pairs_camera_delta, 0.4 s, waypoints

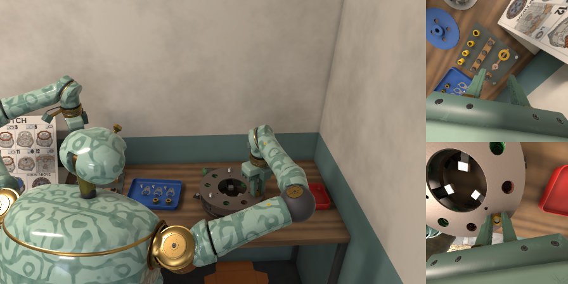R 148 164 1357, -1 84 55, 87 -26 42, 18. L -472 5 1419, -2 83 55, -45 -50 74, 44. Base. Camera 991, 2 -84 -55

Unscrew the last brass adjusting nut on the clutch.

R: position x=+0 y=+0 z=-1 rotation rx=+0.4 ry=-45.2 rz=-29.3 grip=-18 | L: position x=+0 y=+0 z=+0 rotation rx=+0.0 ry=-0.1 rz=+0.1 | base forward=+0 left=+0 turn_left=+0.0
